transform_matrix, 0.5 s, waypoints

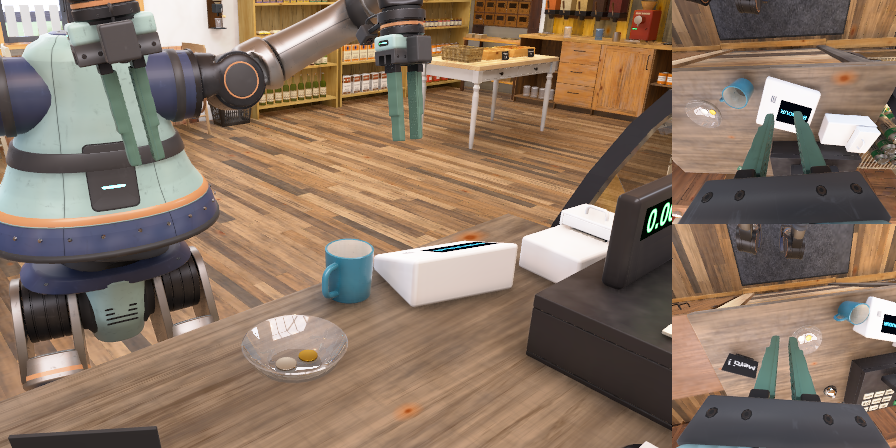R 430 1 1128, 4 14 -99, 0 99 14, 13. L 356 396 1092, 22 -2 -98, -24 97 -8, 29. Camera 1078 -116 1299, -81 44 -38, 47 88 1
right matrix: -0.999 0.004 0.040 0.430 0.010 0.990 0.142 0.001 -0.039 0.142 -0.989 1.128; gripper: 0.013
left matrix: -0.946 -0.242 0.218 0.356 -0.252 0.967 -0.022 0.396 -0.205 -0.076 -0.976 1.092; gripper: 0.029

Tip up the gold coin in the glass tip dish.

right matrix: -0.998 0.005 0.061 0.440 0.019 0.975 0.222 0.003 -0.058 0.223 -0.973 1.107; gripper: 0.012
left matrix: -0.890 -0.348 0.293 0.330 -0.366 0.931 -0.006 0.398 -0.271 -0.112 -0.956 1.060
